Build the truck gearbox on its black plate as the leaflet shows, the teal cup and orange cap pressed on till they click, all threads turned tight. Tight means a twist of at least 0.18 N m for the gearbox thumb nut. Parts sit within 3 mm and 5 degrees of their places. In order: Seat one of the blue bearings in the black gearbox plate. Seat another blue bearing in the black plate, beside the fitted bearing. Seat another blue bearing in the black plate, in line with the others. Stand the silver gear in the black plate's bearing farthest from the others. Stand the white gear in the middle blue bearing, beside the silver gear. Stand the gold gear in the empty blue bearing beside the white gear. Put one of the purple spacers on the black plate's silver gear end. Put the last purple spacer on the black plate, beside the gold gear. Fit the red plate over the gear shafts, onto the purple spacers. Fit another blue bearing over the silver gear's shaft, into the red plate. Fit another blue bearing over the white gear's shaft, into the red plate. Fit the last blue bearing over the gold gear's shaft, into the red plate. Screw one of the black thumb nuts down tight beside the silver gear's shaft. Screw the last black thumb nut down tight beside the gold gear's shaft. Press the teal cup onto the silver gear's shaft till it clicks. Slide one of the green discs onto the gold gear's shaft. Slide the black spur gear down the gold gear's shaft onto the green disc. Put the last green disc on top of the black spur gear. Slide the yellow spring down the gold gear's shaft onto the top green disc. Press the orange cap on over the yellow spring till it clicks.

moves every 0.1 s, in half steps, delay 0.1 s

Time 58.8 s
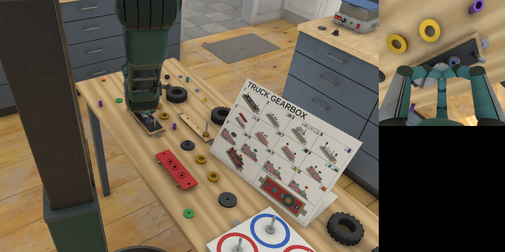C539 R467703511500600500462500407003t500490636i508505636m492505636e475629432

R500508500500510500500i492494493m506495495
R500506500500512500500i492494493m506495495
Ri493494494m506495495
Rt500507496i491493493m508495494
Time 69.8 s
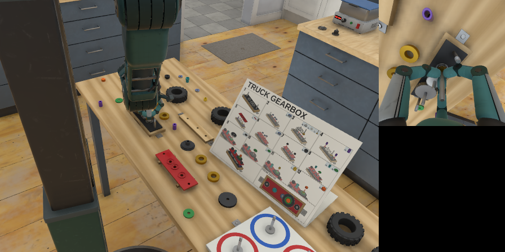C539 R471704505500600500420501440009t500488636i511506636m489506636e474628433

R500486500
R500474500
R500454500
R500440500
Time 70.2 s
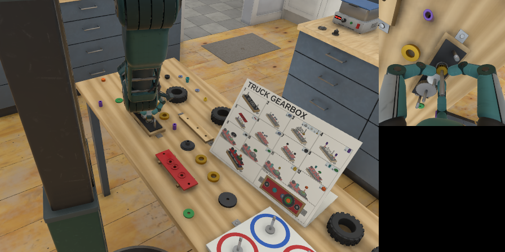C539 R471701505500600500420501440028t500478636i519511636m481511636e474629432

R500432500
R502432498
R506438488
R511446474498498500500
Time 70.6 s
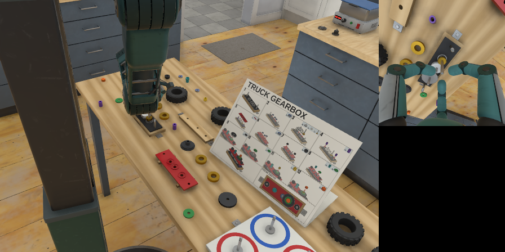C539 R471688505500600501420501440029t500477636i520511636m481511636e475630430

R522464445498496500500
R533480421500494500500
R540494402500494500500
R542500398500494500500
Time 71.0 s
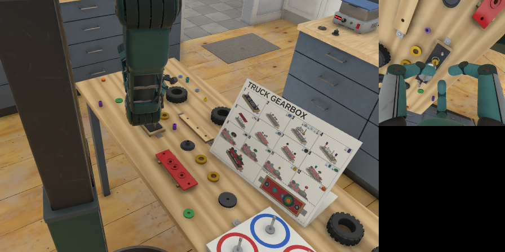C539 R475680495500600500422501438029t500477636i520511636m481511636e478634420

R538508402498496500500
R533512415
R524512439
R515508463500498500500
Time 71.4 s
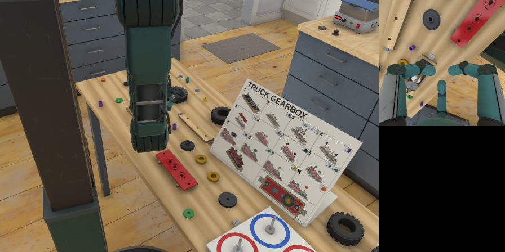C539 R484681473500600500423500436029t500477636i520511636m481511636e484638397

R507504484
hold
hold
hold
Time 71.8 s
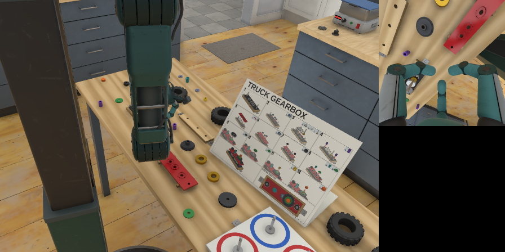C539 R485682470500600501424500435029t500477636i520512636m481511636e484638395

hold
hold
B500500496
B500500489
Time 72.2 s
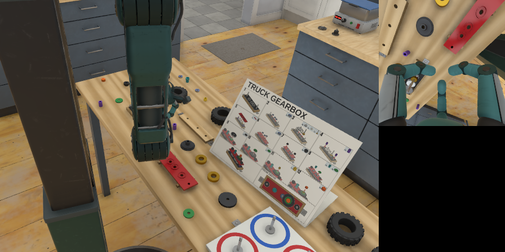C539 R485682470500600500424500435029t500477636i520512636m481511636e484638395

B500500479
B500500470
B500500462
R502500500 B500500455
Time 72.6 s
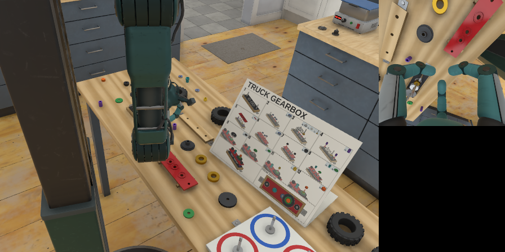C539 R491682468500600500420500440029t500477636i520512636m481511636e485638394

B500500448
B500500441
B500500434
R500500498500502500500 B500500429
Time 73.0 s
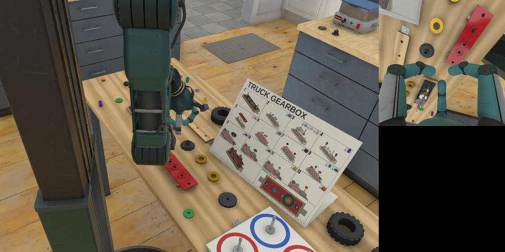C539 R505682463500600500411500455029t500477636i520512636m481511636e486638390

B500500424
B500500420
R502500499 B500500416
B500500414
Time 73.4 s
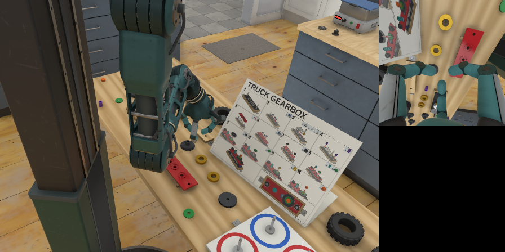C539 R519682453500600500403500474029t500477636i520512636m481511636e486638387

B500500413
B500500412
B500500412
B500500413
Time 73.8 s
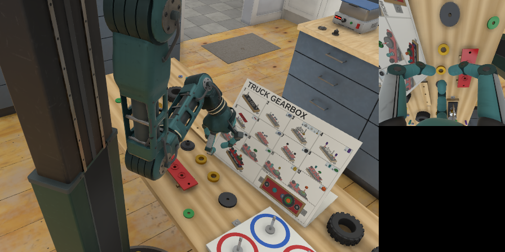C539 R535682436500600500400500502029t500477636i520512636m481511636e484638381

B500500415
B500500418
B500500421
B500500426
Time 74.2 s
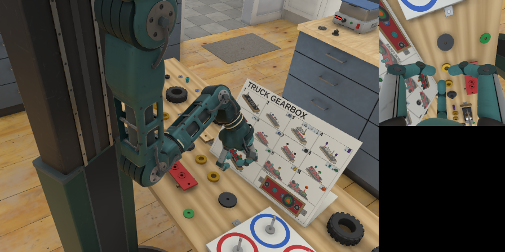C539 R543682421500600500403500523029t500477636i520512636m481511636e483638377

B500500432
B500500438
R499500502 B500500444
B500500451
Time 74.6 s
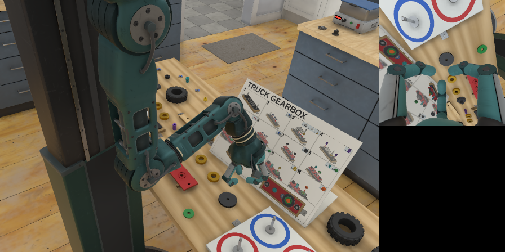C539 R548682404500600500410500543029t500477636i520512636m481511636e480638374

B500500459
B500500467
B500500475
B500500483
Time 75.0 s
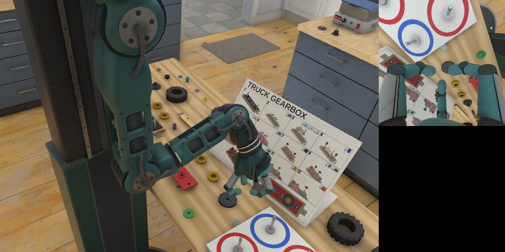C539 R549682396500600500414500551029t500477636i520512636m481511636e478638373

R499500502500498500500
B496500498
B489500501
B479500501
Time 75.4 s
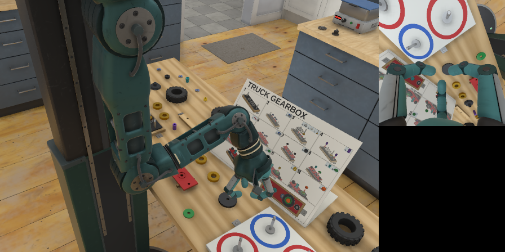C539 R549682395500600500415500552029t500477636i520512636m481511636e478638372

B469500501
R496498505 B459500500
B451500500
B444500500
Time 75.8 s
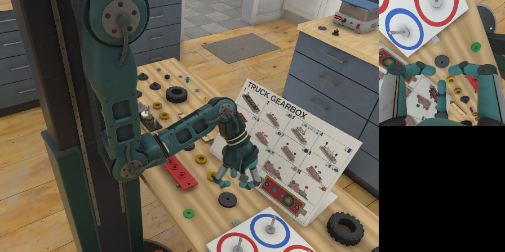C539 R541682406500600500415500552029t500477636i520512636m481511636e471638382

B438500501
B433500501
B429500501
B427500500
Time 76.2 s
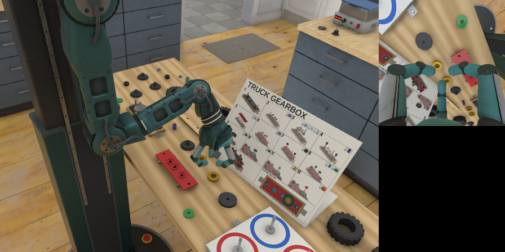C539 R523682429500600500415500552029t500477636i520512636m481511636e451638407

B427500500
B428500501
B430500501
B433500501
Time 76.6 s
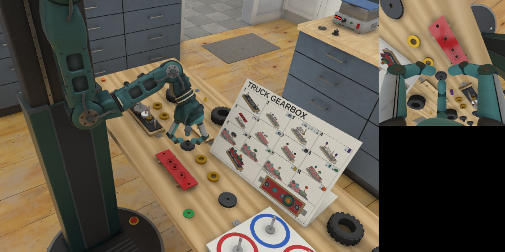C539 R506682451500600500415500552029t500477636i520512636m481511636e437638425

B438500500
B445500500
B452500500
B461500500
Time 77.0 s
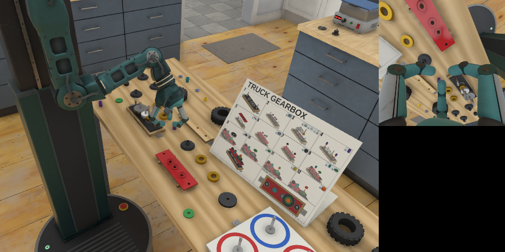C539 R490682472501600500415501552029t500477636i520512636m481511636e418638449

B469500500
B479500500
B489500500
B497500503
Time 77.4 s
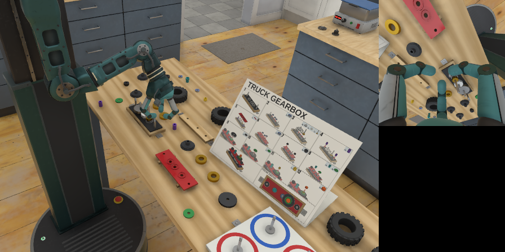C539 R484682480501600500415501552029t500477636i520512636m481511636e412638457

B500500508
B501500517
B500500525
B500500534
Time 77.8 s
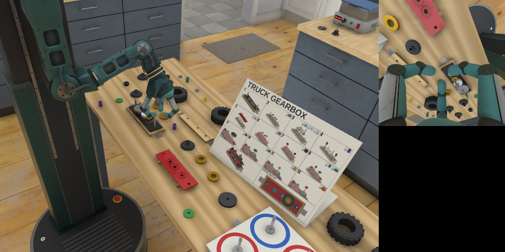C539 R484682482500600500412500548029t500477636i520512636m481511636e413638457

B500500541
R499500502 B500500549
B500500556
R500500500 B500500562
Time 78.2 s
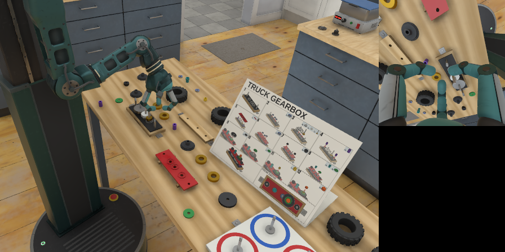C539 R482682492500600500408500538029t500477636i520512636m481511636e415638459

B500500568
B500500573
B500500577
B500500581
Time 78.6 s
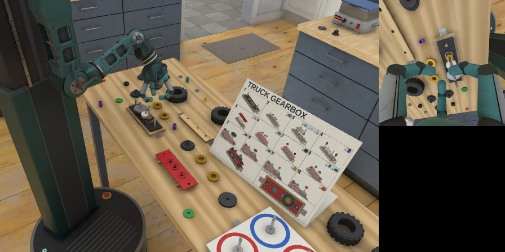C539 R477682508500600500402500519029t500477636i520512636m481511636e417638462

R500500500 B500500584
B500500587
B500500588
B500500588
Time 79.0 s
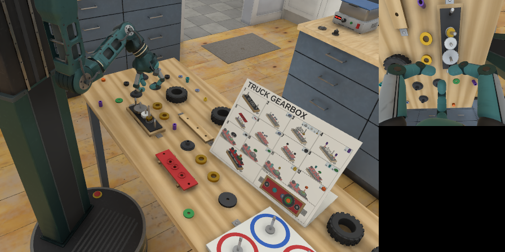C539 R466682526500600500400500495029t500477636i520512636m481511636e419638466

B500500587
B500500587
B500500585
B500500582
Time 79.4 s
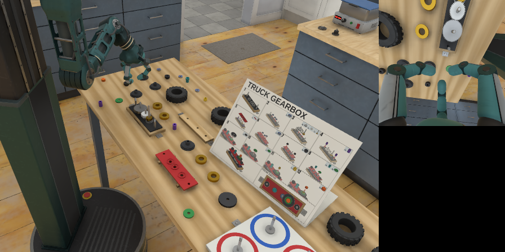C539 R451682540500600500404500471029t500477636i520512636m481511636e420638471

B500500578
B500500574
B500500569
B500500563
